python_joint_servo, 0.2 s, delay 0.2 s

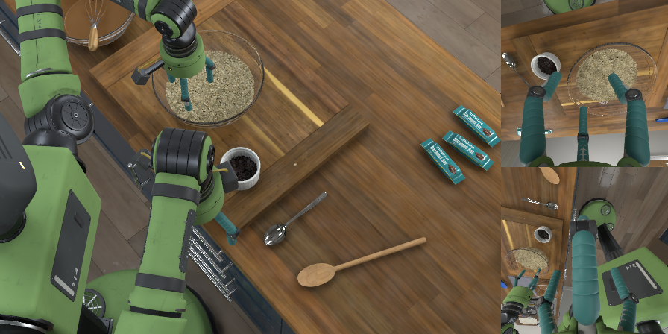R joints 129 9 -82 87 129 -103 85, 348 29 418, 0 0 -100, 0 -100 0, 102. L joints 42 119 -36 134 -67 81 -93, 265 392 230, 1 -2 -100, -89 46 -2, 79. Torso joints 830. Camera 476 -311 1336, -6 43 -90, 100 8 -3
right.servo_j([2.245, 0.164, -1.437, 1.523, 2.243, -1.806, 1.487])
right.gripper.move(0.102)
left.servo_j([0.733, 2.078, -0.627, 2.342, -1.177, 1.417, -1.629])
left.gripper.move(0.079)
torso.move(0.830)

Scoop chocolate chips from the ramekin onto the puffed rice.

left.servo_j([0.537, 1.888, -0.591, 2.249, -1.374, 1.355, -1.222])
left.gripper.move(0.065)
